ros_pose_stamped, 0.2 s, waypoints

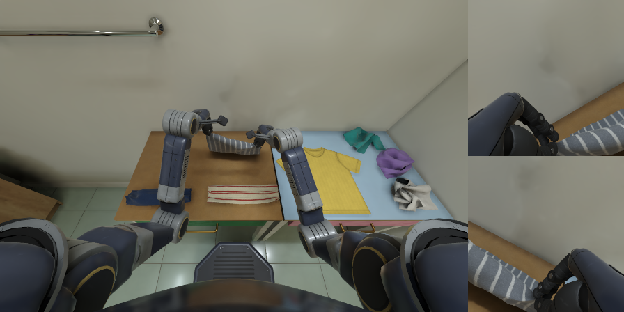R 554 -103 917, 14 20 -97, 99 -3 14, 0, tips 15 35 125, 24 45 124, 7 48 125, -10 43 56, -22 42 51. L 553 102 996, 20 -10 -97, -98 -3 -20, 0, tips 15 -34 124, 24 -47 125, 6 -47 124, -10 -43 56, -22 -42 51. Base. Head 0 54. Camera 106 0 1448, 58 0 -82, 0 -100 0
right_pose: {position: {x: 0.5543, y: -0.1031, z: 0.9169}, orientation: {x: -0.705, y: -0.698, z: -0.123, w: 0.023}}
right_gripper: {position: 0.0000}
right_thumb: {thumb_x: 0.0148, thumb_y: 0.0355, thumb_z: 0.1247}
right_index: {index_x: 0.0239, index_y: 0.0453, index_z: 0.1240}
right_middle: {middle_x: 0.0067, middle_y: 0.0476, middle_z: 0.1248}
right_ring: {ring_x: -0.0104, ring_y: 0.0433, ring_z: 0.0556}
right_little: {little_x: -0.0219, little_y: 0.0419, little_z: 0.0507}
left_pose: {position: {x: 0.5533, y: 0.1019, z: 0.9961}, orientation: {x: -0.708, y: 0.697, z: -0.109, w: 0.035}}
left_gripper: {position: 0.0000}
left_thumb: {thumb_x: 0.0151, thumb_y: -0.0344, thumb_z: 0.1237}
left_index: {index_x: 0.0235, index_y: -0.0466, index_z: 0.1245}
left_middle: {middle_x: 0.0058, middle_y: -0.0471, middle_z: 0.1236}
left_ring: {ring_x: -0.0100, ring_y: -0.0427, ring_z: 0.0561}
left_little: {little_x: -0.0218, little_y: -0.0419, little_z: 0.0506}
base: {forward: 0.0000, left: 0.0000, turn_left: 0.000}
head: {pan: 0.002, tilt: 0.951}

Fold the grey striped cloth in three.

right_pose: {position: {x: 0.5366, y: -0.1034, z: 0.9049}, orientation: {x: -0.707, y: -0.697, z: -0.116, w: 0.030}}
right_gripper: {position: 0.0005}
right_thumb: {thumb_x: 0.0158, thumb_y: 0.0480, thumb_z: 0.1208}
right_index: {index_x: 0.0223, index_y: 0.0424, index_z: 0.1225}
right_middle: {middle_x: 0.0059, middle_y: 0.0429, middle_z: 0.1223}
right_ring: {ring_x: -0.0102, ring_y: 0.0430, ring_z: 0.0556}
right_little: {little_x: -0.0215, little_y: 0.0418, little_z: 0.0506}
left_pose: {position: {x: 0.5356, y: 0.1018, z: 0.9834}, orientation: {x: -0.708, y: 0.699, z: -0.099, w: 0.025}}
left_thumb: {thumb_x: 0.0157, thumb_y: -0.0428, thumb_z: 0.1214}
left_index: {index_x: 0.0219, index_y: -0.0422, index_z: 0.1227}
left_middle: {middle_x: 0.0055, middle_y: -0.0455, middle_z: 0.1228}
left_ring: {ring_x: -0.0106, ring_y: -0.0422, ring_z: 0.0556}
left_little: {little_x: -0.0214, little_y: -0.0419, little_z: 0.0505}
base: {forward: 0.0000, left: 0.0001, turn_left: 0.000}
head: {pan: -0.001, tilt: 0.951}
